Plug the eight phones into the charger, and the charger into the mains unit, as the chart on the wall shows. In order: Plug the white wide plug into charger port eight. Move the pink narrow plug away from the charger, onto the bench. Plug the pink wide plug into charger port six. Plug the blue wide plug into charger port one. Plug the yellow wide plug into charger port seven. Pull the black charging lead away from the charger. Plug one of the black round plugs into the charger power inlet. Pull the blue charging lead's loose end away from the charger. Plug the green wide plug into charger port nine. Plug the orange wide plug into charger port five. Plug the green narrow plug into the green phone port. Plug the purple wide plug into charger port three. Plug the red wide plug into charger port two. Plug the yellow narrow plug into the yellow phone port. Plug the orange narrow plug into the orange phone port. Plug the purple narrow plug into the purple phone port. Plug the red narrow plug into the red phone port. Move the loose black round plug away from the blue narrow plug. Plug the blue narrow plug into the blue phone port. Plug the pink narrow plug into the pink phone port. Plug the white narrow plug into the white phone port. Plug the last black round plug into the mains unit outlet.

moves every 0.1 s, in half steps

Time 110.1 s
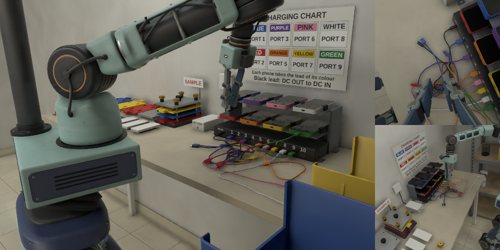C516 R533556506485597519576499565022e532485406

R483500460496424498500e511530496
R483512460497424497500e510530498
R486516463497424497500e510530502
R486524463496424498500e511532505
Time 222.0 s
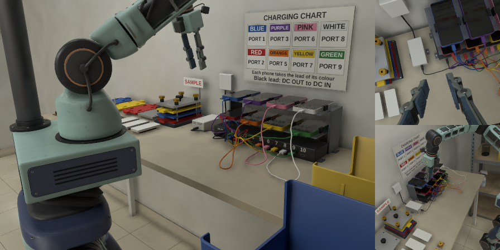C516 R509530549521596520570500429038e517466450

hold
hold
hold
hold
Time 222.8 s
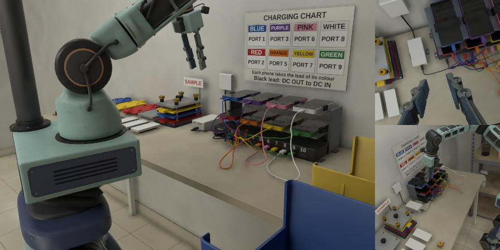C516 R509530549521596520570500429038e517466450

done
